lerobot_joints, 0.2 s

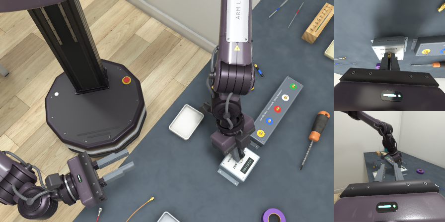R joints 69 6 -109 44 29 63 -98, 553 169 196, -25 97 0, 96 25 12, 24. L joints 83 67 -108 86 -44 -21 131, 571 464 57, 43 21 -88, -45 89 0, 7. Torso joints 753. Camera 736 222 869, -38 9 -92, 22 98 0
{"right_j1.pos": 69.1, "right_j2.pos": 5.7, "right_j3.pos": -109.1, "right_j4.pos": 44.2, "right_j5.pos": 28.7, "right_j6.pos": 62.6, "right_j7.pos": -98.1, "right_grip.pos": 22, "left_j1.pos": 83.1, "left_j2.pos": 67.5, "left_j3.pos": -108.0, "left_j4.pos": 86.0, "left_j5.pos": -44.2, "left_j6.pos": -20.7, "left_j7.pos": 131.4, "left_grip.pos": 7, "t1.pos": 752.9}

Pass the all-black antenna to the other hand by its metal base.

{"right_j1.pos": 69.1, "right_j2.pos": 5.6, "right_j3.pos": -109.0, "right_j4.pos": 44.0, "right_j5.pos": 28.6, "right_j6.pos": 62.7, "right_j7.pos": -98.0, "right_grip.pos": 22, "left_j1.pos": 85.6, "left_j2.pos": 70.2, "left_j3.pos": -112.0, "left_j4.pos": 86.0, "left_j5.pos": -38.7, "left_j6.pos": -13.8, "left_j7.pos": 118.0, "left_grip.pos": 0, "t1.pos": 752.3}
